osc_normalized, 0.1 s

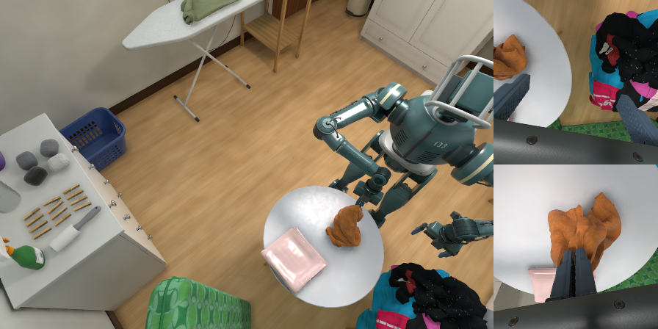R 396 2 908, 27 8 -96, -21 98 2, 3. L 383 281 1016, 0 0 -100, 0 100 0, 110. Base. Camera 1094 -39 2134, -34 -33 -88, -73 68 2

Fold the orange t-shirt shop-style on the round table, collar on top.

[0.030, -0.005, 0.099, 0.020, -0.063, 0.038, 1.00, 0.000, 0.000, 0.000, 0.000, 0.000, 0.000, -1.00, 0.000, 0.000, 0.000]
